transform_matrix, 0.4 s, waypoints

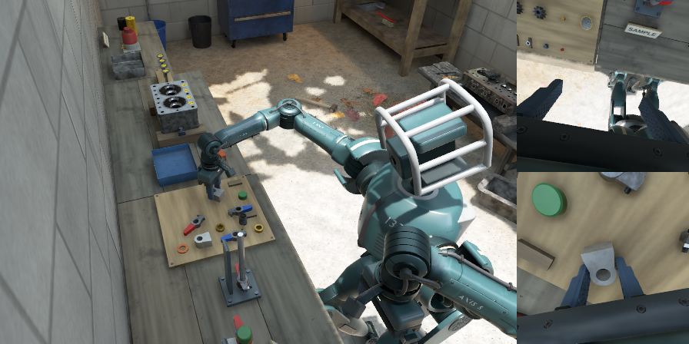R 485 -434 835, 0 0 -100, 65 76 0, 37. L 329 332 1155, 0 0 -100, 0 -100 0, 110. Base. Camera 642 637 1844, -22 -73 -65, -96 29 0
right matrix: -0.760 0.650 -0.003 0.485 0.650 0.760 0.001 -0.434 0.003 -0.001 -1.000 0.835; gripper: 0.037
left matrix: 1.000 0.001 0.001 0.329 0.001 -1.000 -0.001 0.332 0.001 0.001 -1.000 1.155; gripper: 0.110
base: 0.000 0.000 0.000

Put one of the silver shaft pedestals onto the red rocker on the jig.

right matrix: -0.757 0.653 -0.003 0.484 0.653 0.757 0.001 -0.434 0.003 -0.001 -1.000 0.844; gripper: 0.020
